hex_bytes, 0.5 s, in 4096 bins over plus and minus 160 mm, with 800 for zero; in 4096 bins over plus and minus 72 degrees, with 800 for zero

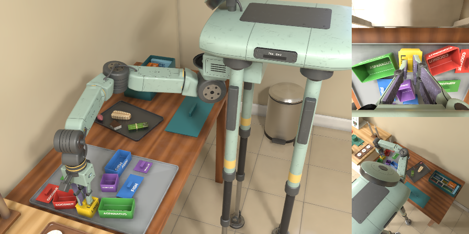R -340 899 781, 0 100 0, -93 0 37, 11. Base. Camera 961, -3 60 80, 100 5 0

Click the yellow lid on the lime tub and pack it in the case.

7658204AB800800800FFF800800800
